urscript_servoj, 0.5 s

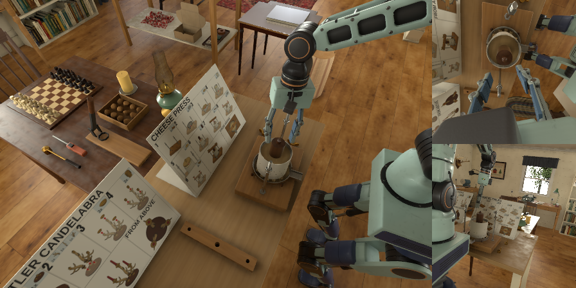R joints -10 6 -12 116 9 61 60, 409 23 262, -3 12 -99, -92 -38 -2, 60. Torso joints 347. Base. Camera 392 502 833, 26 -53 -80, -92 -39 -3
servoj([-0.1717, 0.1112, -0.2139, 2.0168, 0.1655, 1.0621, 1.0493])
rq_move(145)
set_torso([0.347])
set_base([0.000, 0.000, 0.0000])

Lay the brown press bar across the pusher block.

servoj([-0.3436, 0.1240, -0.0554, 1.9177, 0.0971, 1.1287, 1.0838])
